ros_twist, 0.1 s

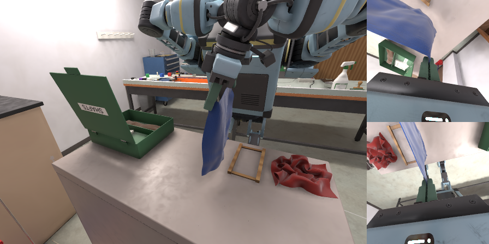R 357 32 278, -22 1 -98, 0 -100 -1, 2. L 575 31 276, -1 -34 -94, 94 31 -12, 2. Base. Camera 943 169 420, -78 -45 -44, -48 88 -5

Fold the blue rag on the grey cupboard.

right_twist: {linear: {x: 0.000, y: 0.000, z: 0.000}, angular: {x: 0.00, y: 0.00, z: 0.00}}
right_gripper: {position: 0.000}
left_twist: {linear: {x: 0.000, y: 0.000, z: 0.000}, angular: {x: 0.00, y: 0.00, z: 0.00}}
left_gripper: {position: 0.002}
cmd_vel: {linear: {x: 0.000, y: 0.000}, angular: {z: 0.00}}
